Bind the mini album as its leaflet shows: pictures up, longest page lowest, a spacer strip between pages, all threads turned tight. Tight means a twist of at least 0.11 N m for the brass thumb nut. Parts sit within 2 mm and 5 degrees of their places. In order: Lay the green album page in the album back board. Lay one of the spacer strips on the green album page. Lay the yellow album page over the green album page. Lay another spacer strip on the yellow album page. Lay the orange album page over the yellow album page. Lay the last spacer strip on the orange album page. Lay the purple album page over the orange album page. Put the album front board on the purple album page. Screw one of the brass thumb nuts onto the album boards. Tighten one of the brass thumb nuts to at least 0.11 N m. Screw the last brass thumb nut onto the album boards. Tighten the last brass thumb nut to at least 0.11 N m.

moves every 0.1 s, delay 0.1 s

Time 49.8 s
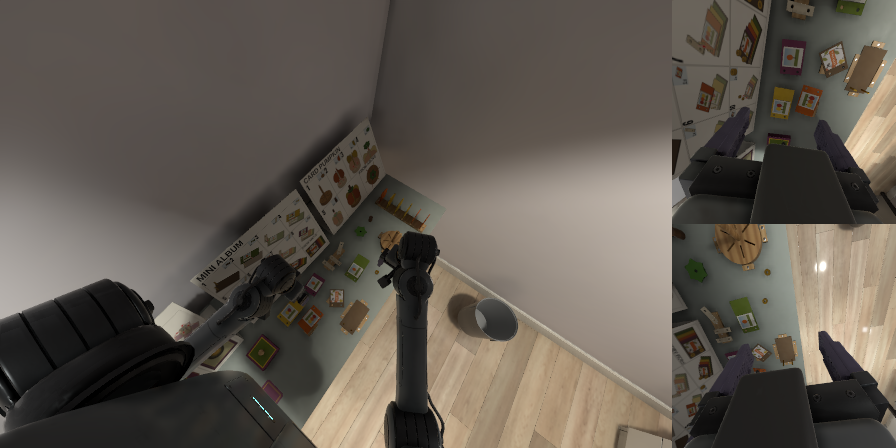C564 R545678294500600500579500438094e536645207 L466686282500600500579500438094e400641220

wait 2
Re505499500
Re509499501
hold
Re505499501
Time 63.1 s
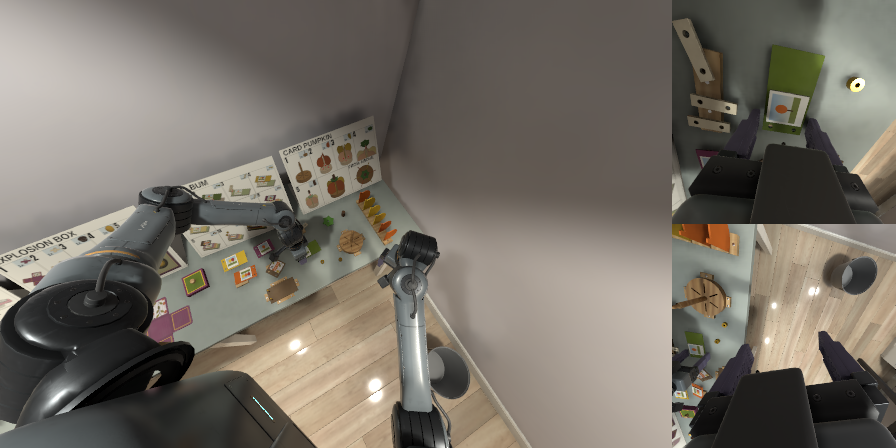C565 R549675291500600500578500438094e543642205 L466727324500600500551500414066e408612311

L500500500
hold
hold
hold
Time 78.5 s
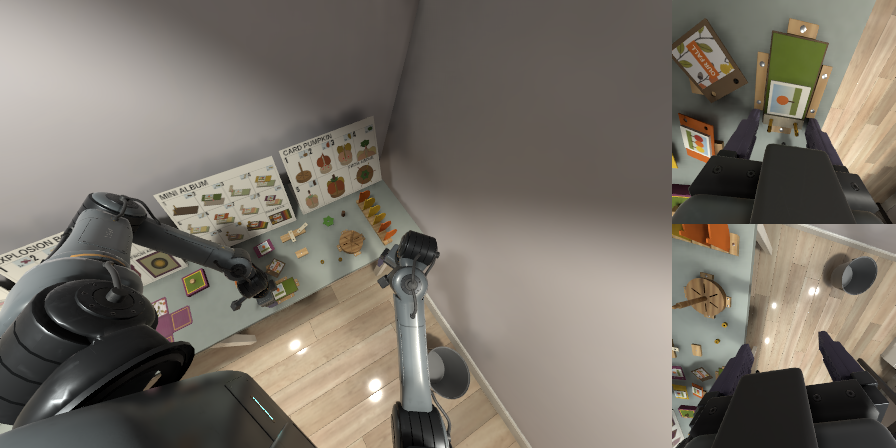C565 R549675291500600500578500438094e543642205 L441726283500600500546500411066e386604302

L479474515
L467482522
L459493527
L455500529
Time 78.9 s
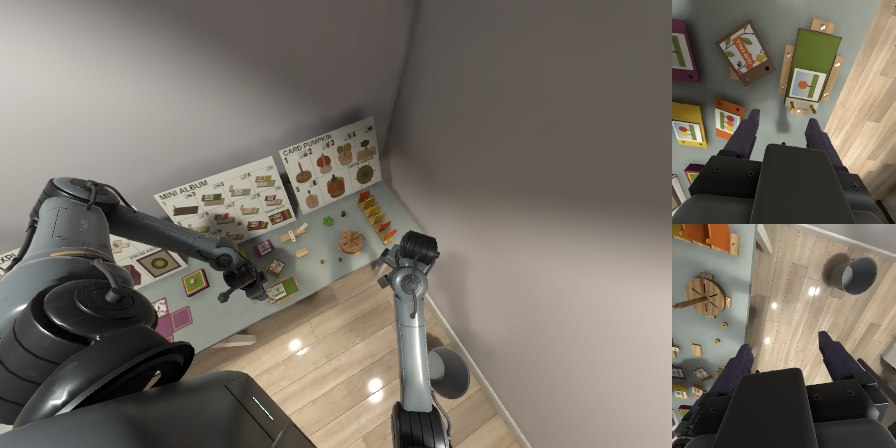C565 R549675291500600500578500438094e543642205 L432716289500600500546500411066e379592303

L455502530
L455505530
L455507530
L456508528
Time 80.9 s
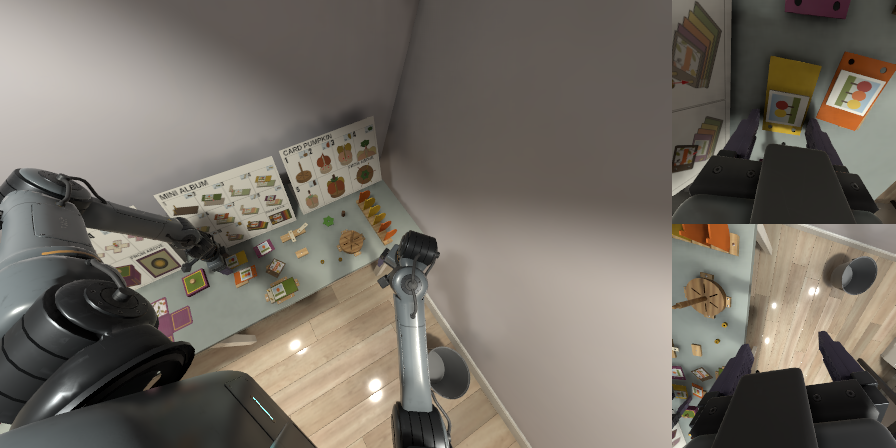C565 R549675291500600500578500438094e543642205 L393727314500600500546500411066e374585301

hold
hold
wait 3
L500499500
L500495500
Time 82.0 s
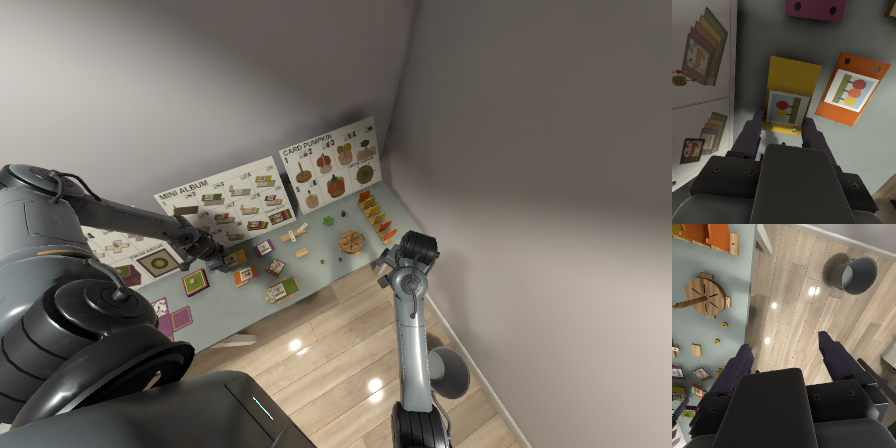C565 R549675291500600500578500438094e543642205 L393724314500600500546500411055e374582301

L500498500
hold
hold
L506495496
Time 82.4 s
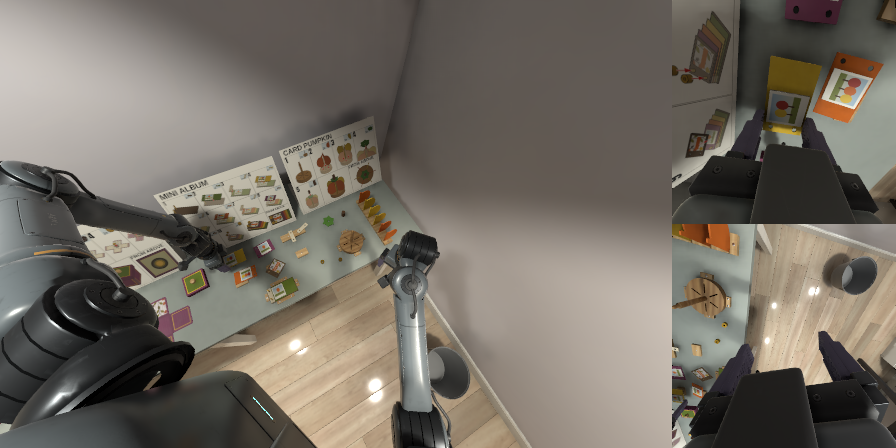C565 R549675291500600500578500438094e543642205 L393722314500600500546500411055e373580301

L514491492
L526489485
L537489479
L544493475
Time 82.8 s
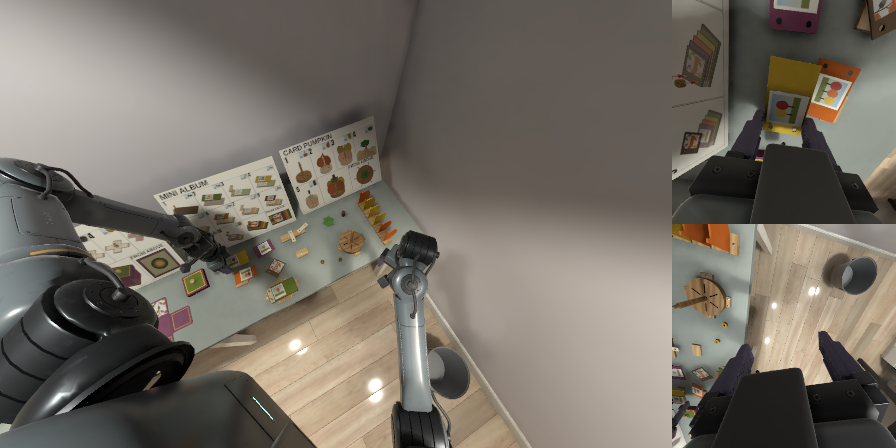C565 R549675291500600500578500438094e543642205 L399719310500600500546500411055e373578301

L547498473
L547500472e510522504
L547500472e513523506
L547500474
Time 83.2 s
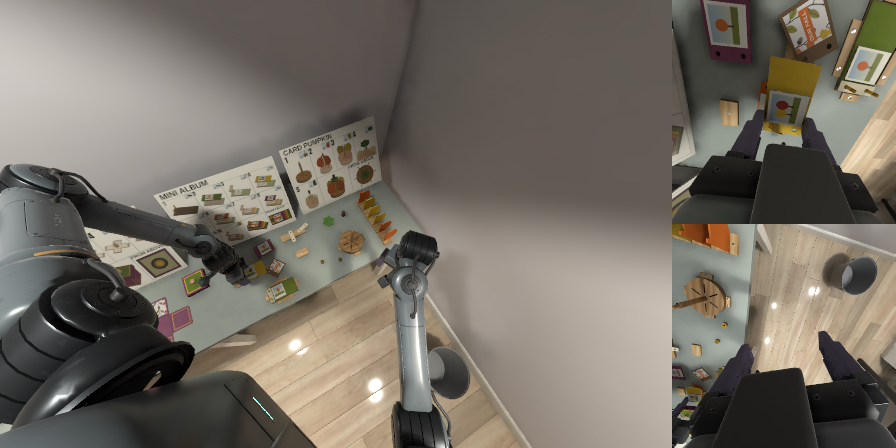C565 R549675291500600500578500438094e543642205 L419717298500600500546500411055e375584302

L546501474
L539502477
L530503483
L518506490
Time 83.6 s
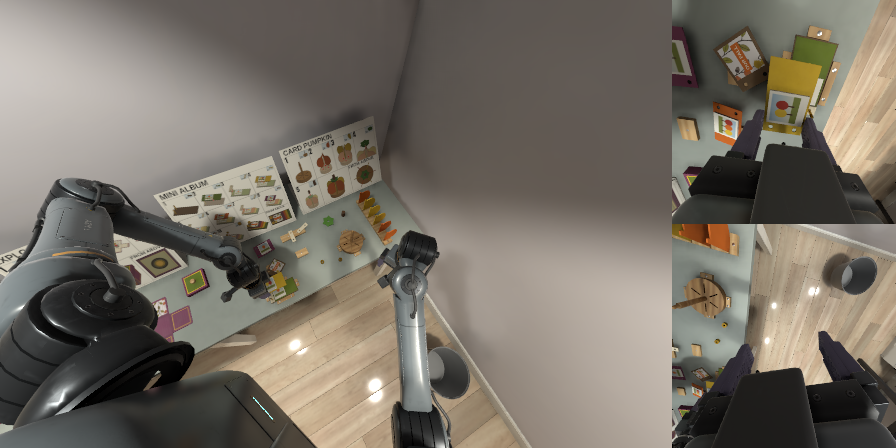C565 R549675291500600500578500438094e543642205 L438717287500600500546500411055e382596304

L508509495
L501507498
hold
L500500500
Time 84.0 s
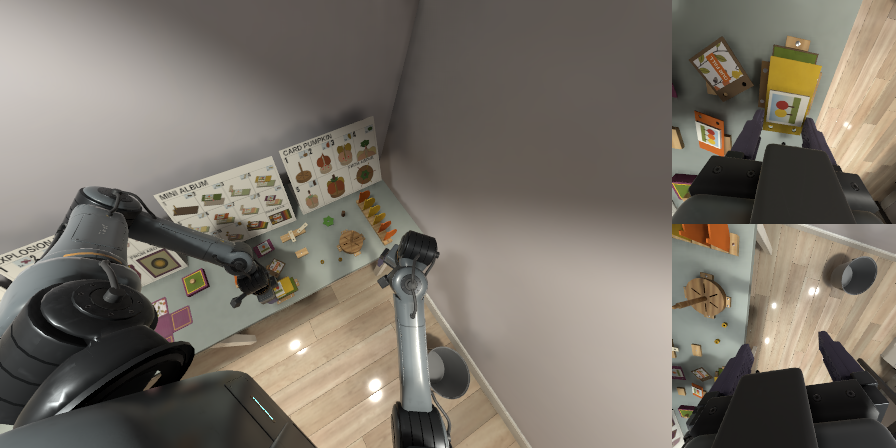C565 R549675291500600500578500438094e543642205 L443720284500600500546500411055e385602303

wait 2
L500502500
L500504500
L500505500
L500505500
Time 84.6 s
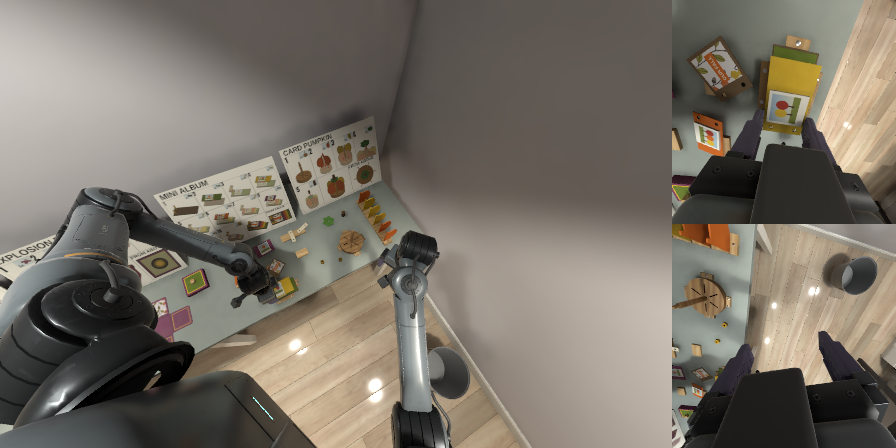C565 R549675291500600500578500438094e543642205 L443721284500600500546499411055e386602303

L500505500
L500505500
L500505500
L500505500
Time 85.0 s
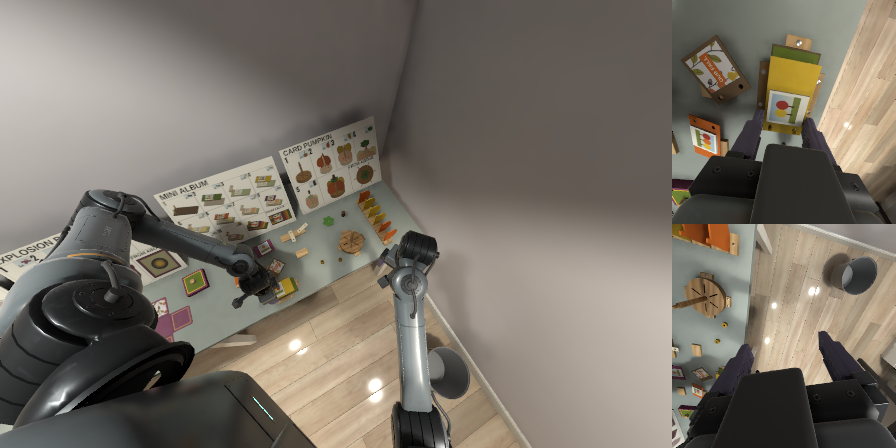C565 R549675291500600500578500438094e543642205 L443723284500600500546500411055e386604303

L500505500
L500505500
L500505500
L500505500
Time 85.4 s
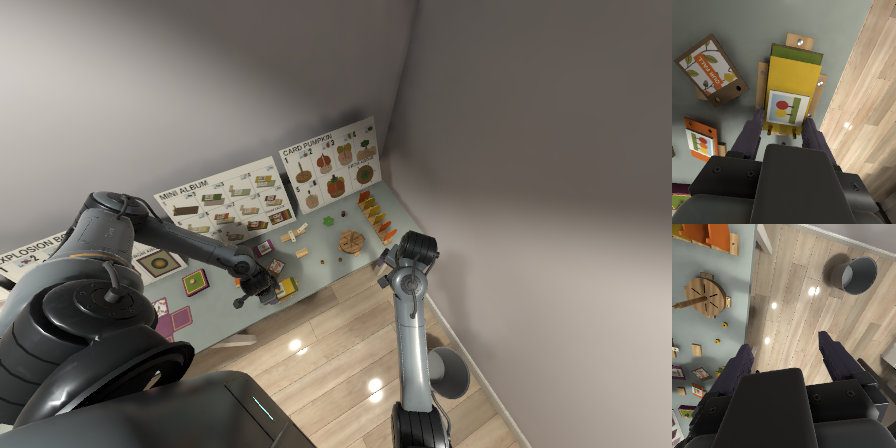C565 R549675291500600500578500438094e543642205 L443726284500600500546499411055e387605303

hold
L500500500
hold
hold
hold
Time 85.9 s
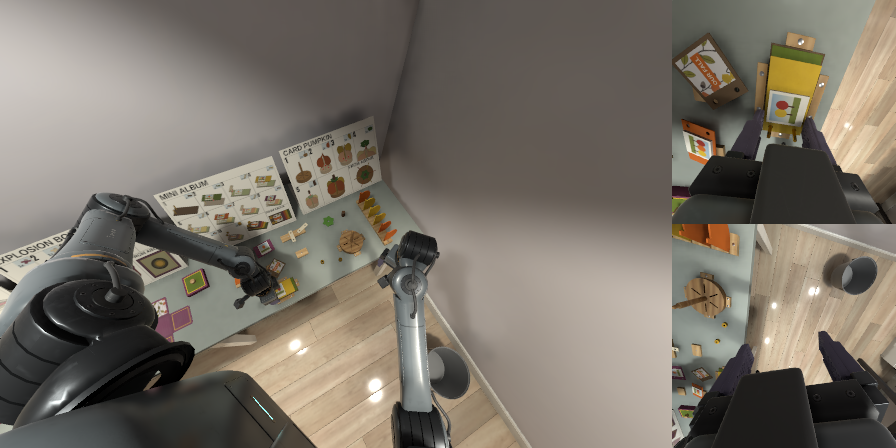C565 R549675291500600500578500438094e543642205 L443727284500600500546500411055e387606302

hold
hold
L500500500500500500511
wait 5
L500493500
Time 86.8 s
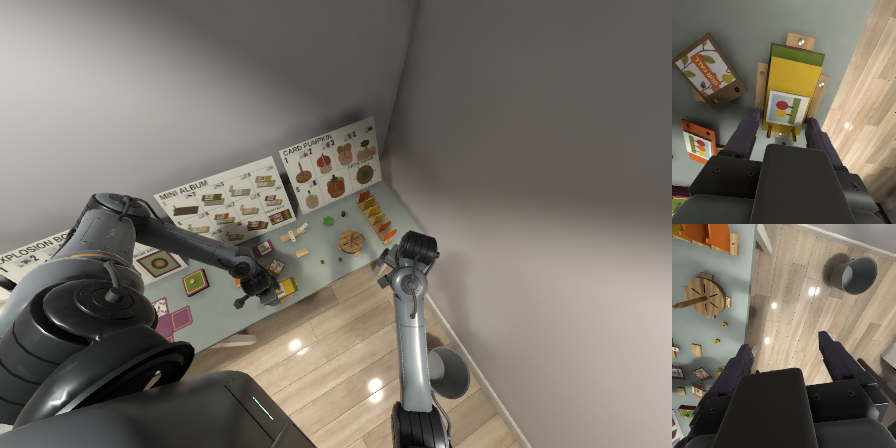C565 R549675291500600500578500438094e543642205 L443727284500600500546500411066e387606302

L500485502
L501477510
L504475520
L508483534
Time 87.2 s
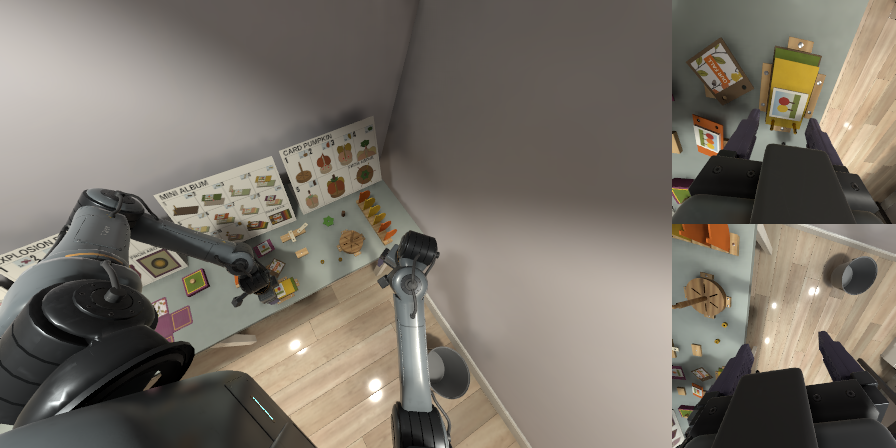C565 R549675291500600500578500438094e543642205 L443721286500600500546500411066e386602303

L511493544500501501500
L512499548
L512500548
L512502548
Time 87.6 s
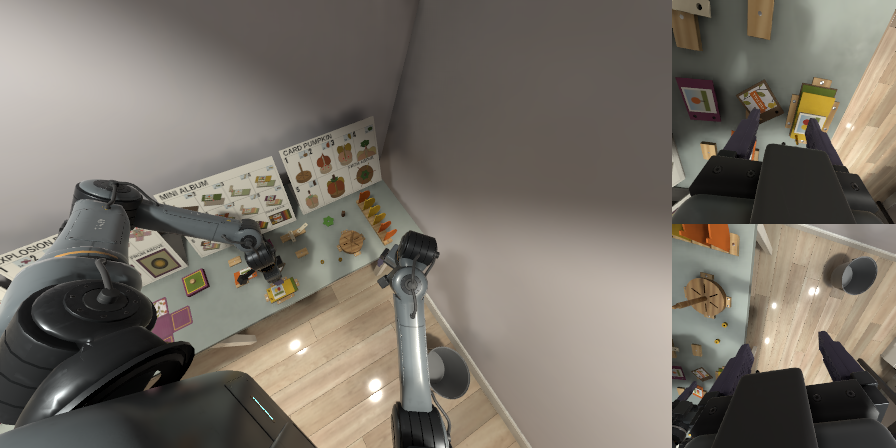C565 R549675291500600500578500438094e543642205 L448716304500600500545500411066e388600307

L512503548
L512505548500501500500
L511506548e522506510
L511506546
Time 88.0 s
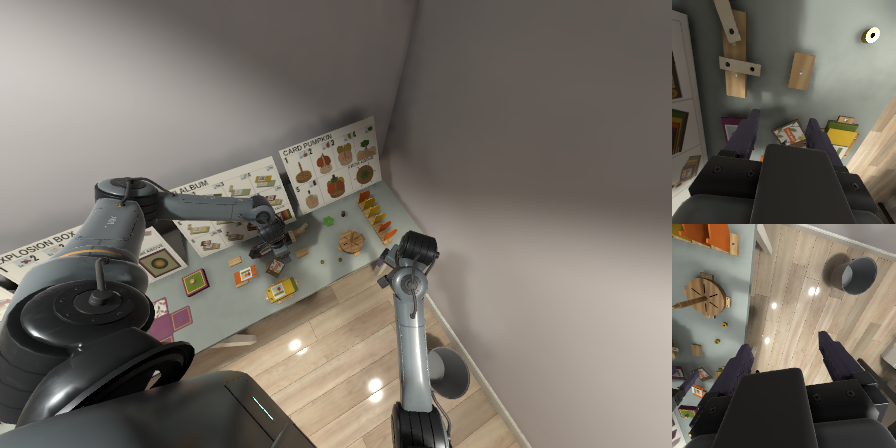C565 R549675291500600500578500438094e543642205 L452717322500600499545500411066e396603310

L511506542
L508505531501501500500
L504503519
L501501509
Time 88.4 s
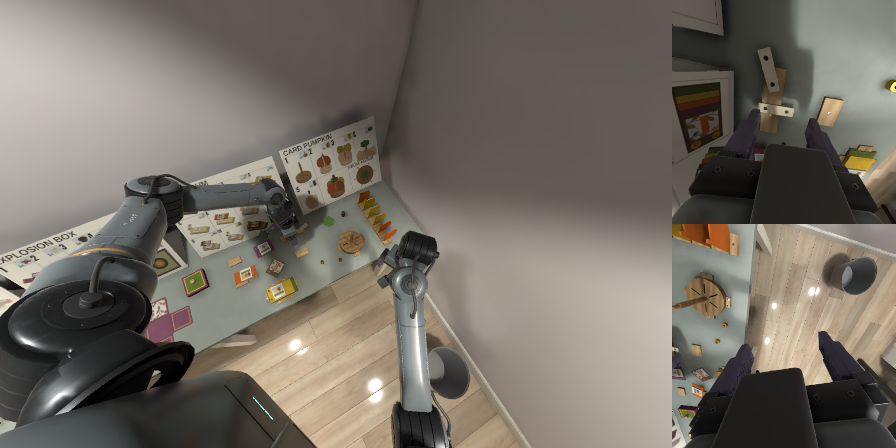C565 R549675291500600500578500438094e543642205 L458720343500600500544500410066e406606314

hold
hold
hold
L498504500
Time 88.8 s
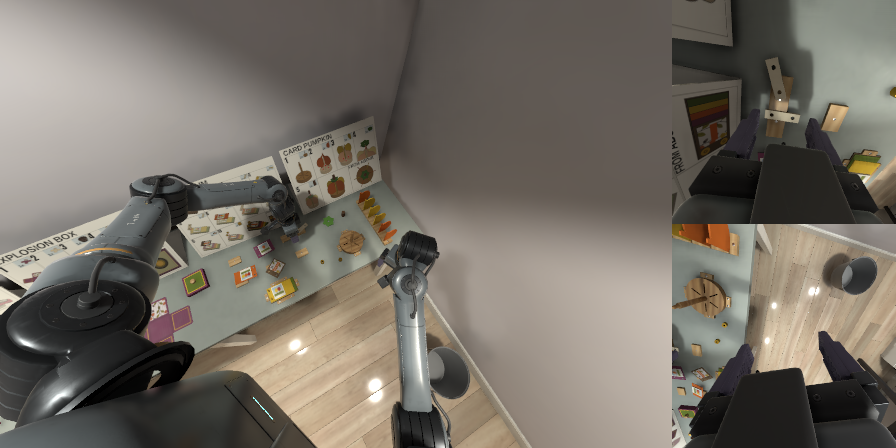C565 R549675291500600500578500438094e543642205 L458720345500600500544500410066e407606314

L496508500500499500500
L496511499
L498512499
L499510499
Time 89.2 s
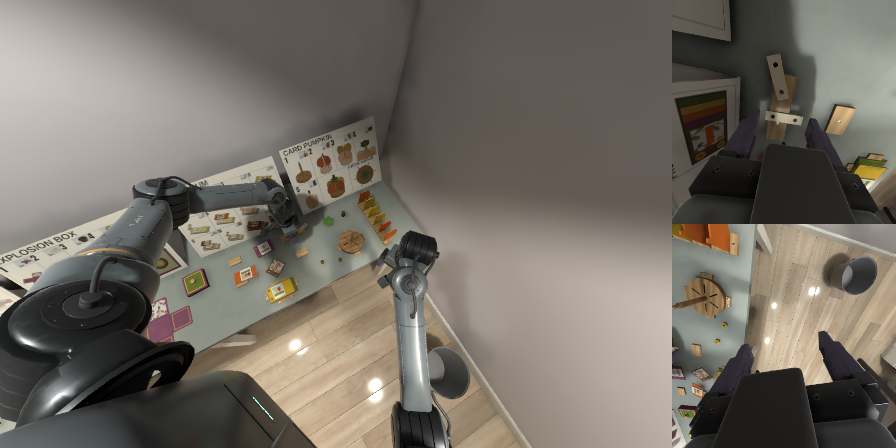C565 R549675291500600500578500438094e543642205 L456724345500600500544500410066e408608314

L500508499
hold
hold
L500500501500500500478
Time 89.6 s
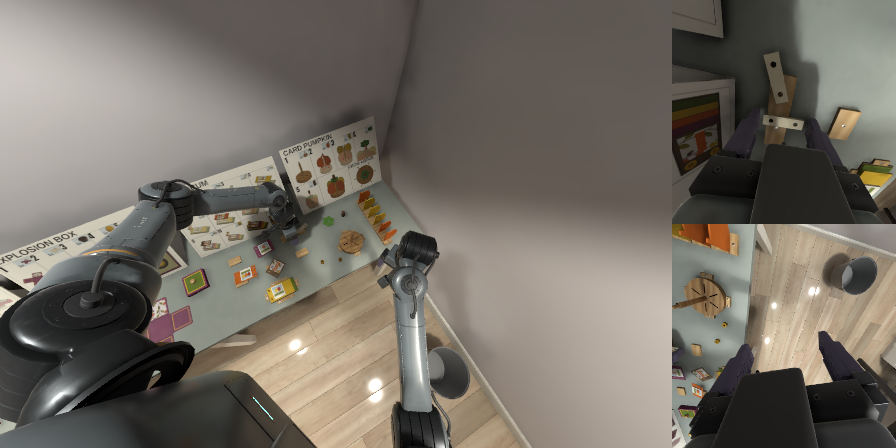C565 R549675291500600500578500438094e543642205 L456727344500600500544500410066e409610313

hold
hold
hold
hold
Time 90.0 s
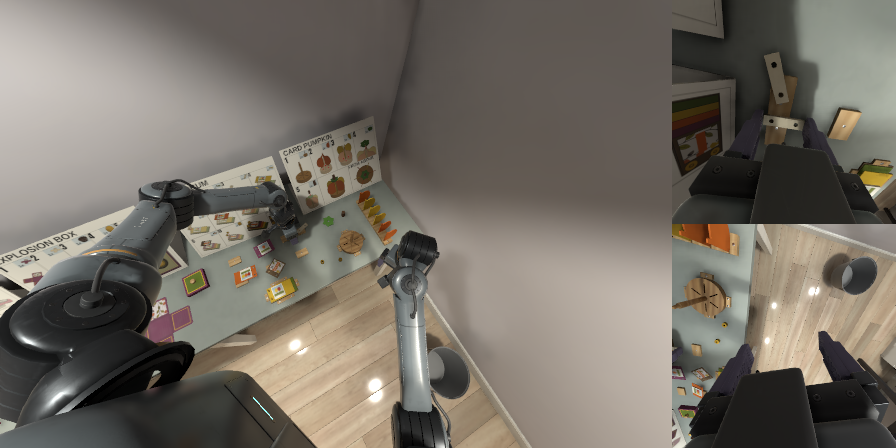C565 R549675291500600500578500438094e543642205 L456727345500600500544500410055e409610313

hold
L500499500
L500495500
L500491500
L500489500
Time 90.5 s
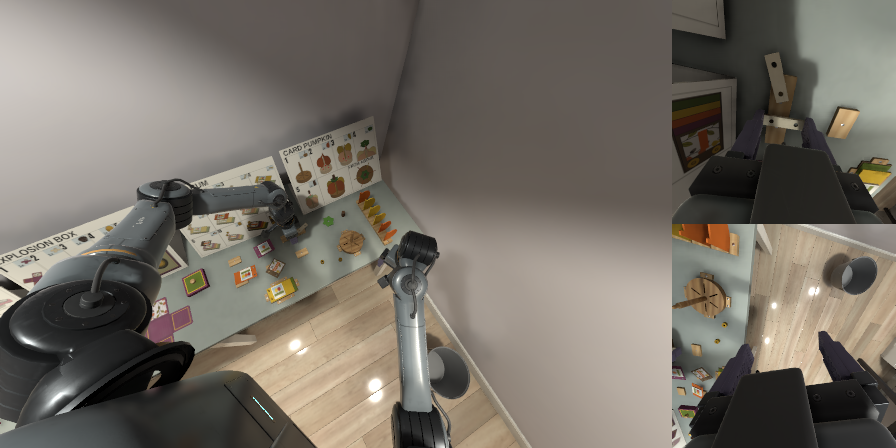C565 R549675291500600500578500438094e543642205 L456726345500600500544500410055e409609313

L500489500
hold
L500498500
hold
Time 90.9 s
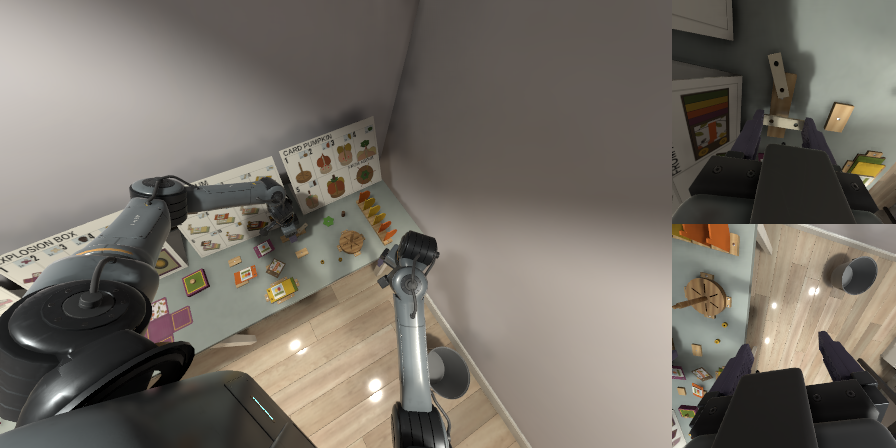C565 R549675291500600500578500438094e543642205 L456722345500600500544500410055e407607314

hold
L499496495
L497492487
L493489474
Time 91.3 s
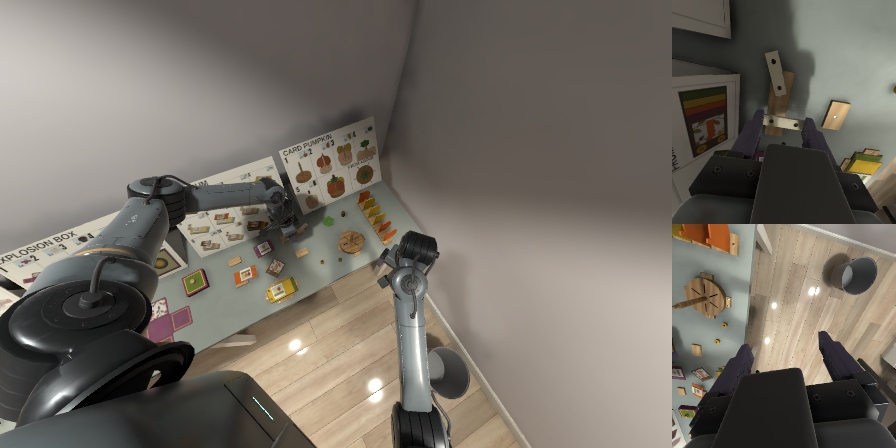C565 R549675291500600500578500438094e543642205 L456721343500600500544500410055e406607314

L490488463
L488493455
L487498452
L488500451e482491493
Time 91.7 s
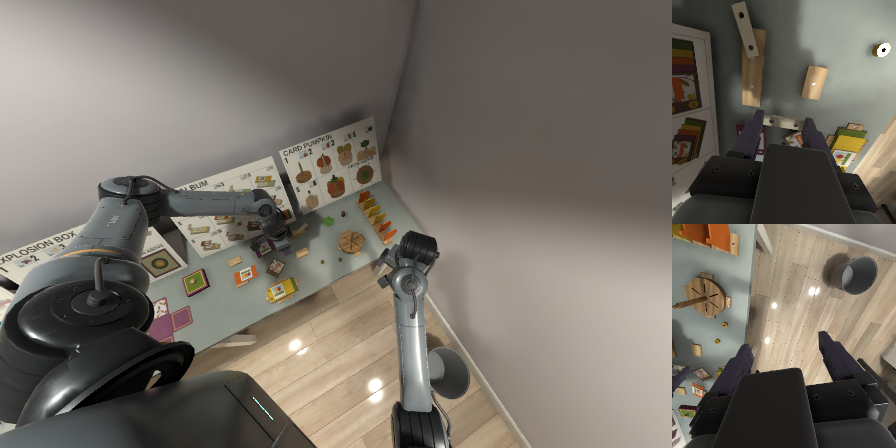C565 R549675291500600500578500438094e543642205 L452717326500600500544500410055e396602311

L488500452
L488500452500499500500
L487501451
L487500451
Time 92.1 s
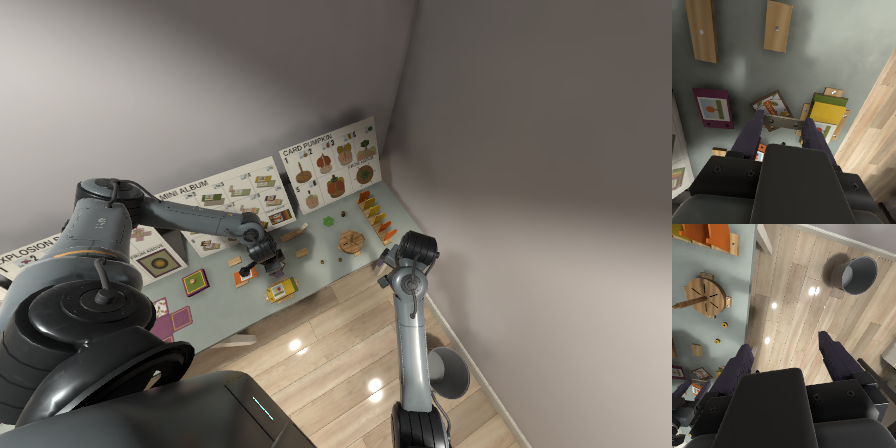C565 R549675291500600500578500438094e543642205 L446717305500600501545501411055e388599307

L488500453
L491502462
L493504472499500499500
L496507484
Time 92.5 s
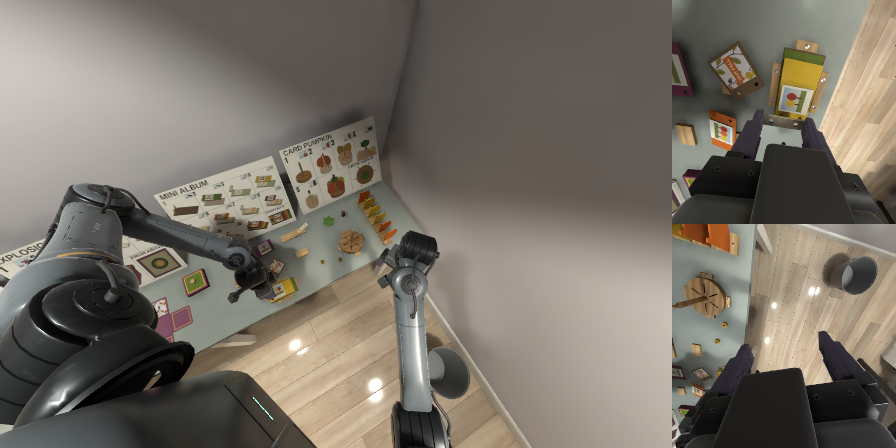C565 R549675291500600500578500438094e543642205 L441717286500600500545500411055e384599304

L498509493
L500506498
hold
hold
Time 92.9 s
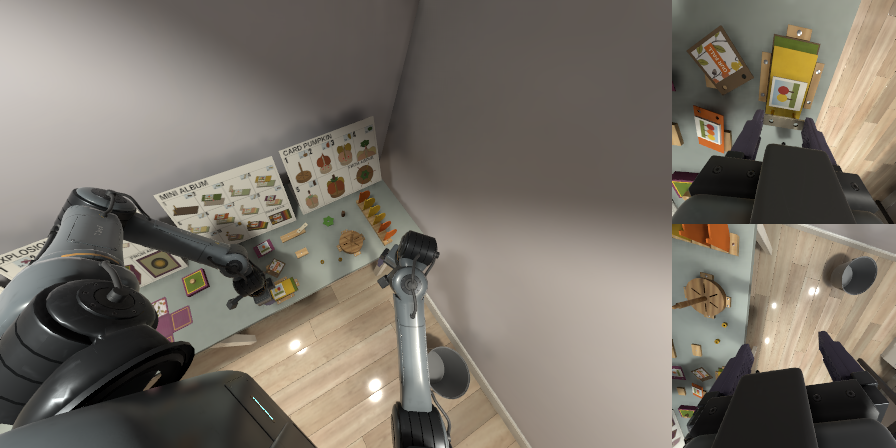C565 R549675291500600500578500438094e543642205 L441720283500600500545499411055e383601302

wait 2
L500502501
L500504501
L500505500
L500505499
